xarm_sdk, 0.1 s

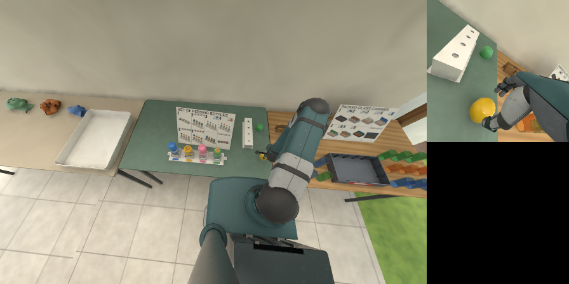R 450 -170 77, 0 0 -100, 90 -43 0, 61, tips 15 9 124, 24 84 125, 6 85 125. Base. Camera 4 179 1037, 46 4 -88, 9 -100 0
arm.set_servo_cartesian([449.8, -170.0, 76.6, 179.9, -0.1, 64.3])
arm.set_gripper_position(538)
arm.move_thumb(15.0, 9.0, 124.2)
arm.move_index(23.6, 84.5, 125.5)
arm.move_middle(6.3, 84.9, 125.1)
base.move(0.0, 0.0, 0.0)

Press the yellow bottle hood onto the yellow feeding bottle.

arm.set_servo_cartesian([449.8, -170.0, 68.5, 179.9, 0.0, 64.4])
arm.move_thumb(15.2, 8.8, 124.2)
arm.move_index(23.6, 84.7, 125.5)
arm.move_middle(6.3, 84.6, 125.1)
